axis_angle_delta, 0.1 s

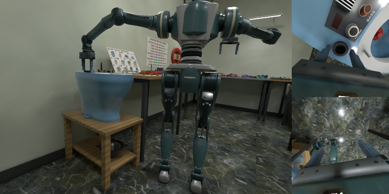R 347 -297 1024, -1 0 -100, 0 -100 0, 110. L -90 750 833, 0 0 -100, -11 -99 0, 61. Base. Camera -1066 19 846, 95 25 -18, 27 -96 5

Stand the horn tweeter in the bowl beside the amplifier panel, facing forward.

right position: 0.0 0.0 0.0; rotation: 0.03 -0.12 0.99 0.1
left position: 0.0 0.0 4.0; rotation: 0.14 -0.37 0.92 1.9
base: 0.0 0.0 0.0
